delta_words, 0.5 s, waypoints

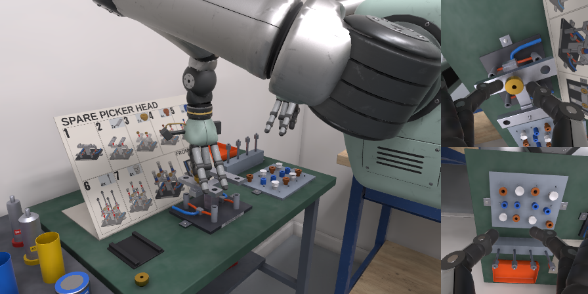R 216 287 1019, 0 100 1, -55 0 -83, 42, tips 0 -32 145, 23 102 130, 0 29 146, -23 102 130. L -46 341 767, 0 100 0, -40 0 91, 31, tips 0 26 145, 23 -98 133, 0 -23 146, -23 -100 131. Base. Camera 463, 1 33 94, 100 -2 0

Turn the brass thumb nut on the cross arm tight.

R right 0 open 1t500500500i500502499m500500500r500502499 L down 1 ccw 60t500500500i500498498m500500500r500498498 B500500500
